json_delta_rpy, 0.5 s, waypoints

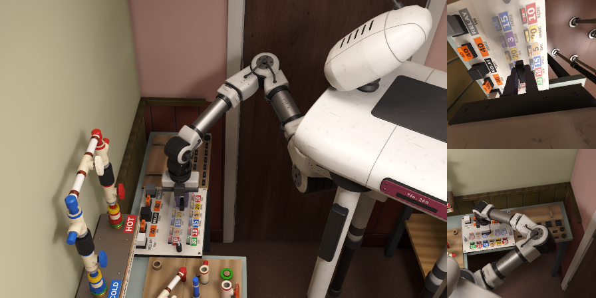R 608 129 86, 0 1 -100, -84 -55 0, 14. Base. Camera -33 845 1156, 42 -62 -66, -82 -57 1

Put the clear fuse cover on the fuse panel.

{"arm": {"position": {"x": 0.4, "y": 1.1, "z": -18.5}, "rotation": {"roll": 0.0, "pitch": 0.0, "yaw": -0.5}, "grip": 0.00}, "base": {"forward": 0.0, "left": 0.1, "turn_left": 0.0}}
